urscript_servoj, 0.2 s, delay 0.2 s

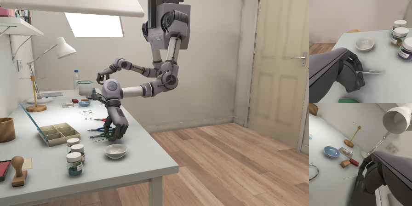R joints -22 11 132 4 -58 9, 400 -300 854, 26 0 -97, 97 0 26, 0, tips 16 40 108, 21 50 109, 5 45 64, -12 42 57, -28 39 52. L joints 14 20 73 -15 -85 125, 480 537 750, 37 5 -93, 49 -86 15, 0, tips 15 -38 108, 21 -54 110, 5 -43 72, -11 -40 64, -27 -38 58. Torso joints 514. Base. Camera 605 1420 1108, -33 -92 -23, -94 34 0
servoj([-0.3770, 0.1882, 2.3044, 0.0614, -1.0146, 0.1504]) # right
rq_move(255) # right
set_thumb([0.016, 0.040, 0.108]) # right
set_index([0.021, 0.050, 0.109]) # right
set_middle([0.005, 0.045, 0.064]) # right
set_ring([-0.012, 0.042, 0.057]) # right
set_little([-0.028, 0.039, 0.052]) # right
servoj([0.2365, 0.3411, 1.2763, -0.2562, -1.4815, 2.1803]) # left
rq_move(255) # left
set_thumb([0.015, -0.038, 0.108]) # left
set_index([0.021, -0.054, 0.110]) # left
set_middle([0.005, -0.043, 0.072]) # left
set_ring([-0.011, -0.040, 0.064]) # left
set_little([-0.027, -0.038, 0.058]) # left
set_torso([0.514])
set_base([0.000, 0.000, 0.0000])

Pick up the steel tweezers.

set_thumb([0.016, 0.043, 0.107]) # right
set_index([0.021, 0.047, 0.107]) # right
set_middle([0.005, 0.044, 0.065]) # right
set_ring([-0.011, 0.042, 0.058]) # right
set_little([-0.027, 0.038, 0.053]) # right
servoj([0.2338, 0.3555, 1.3345, -0.2404, -1.5349, 2.1628]) # left
set_thumb([0.015, -0.039, 0.108]) # left
set_index([0.022, -0.054, 0.109]) # left
set_middle([0.005, -0.043, 0.073]) # left
set_ring([-0.011, -0.040, 0.065]) # left
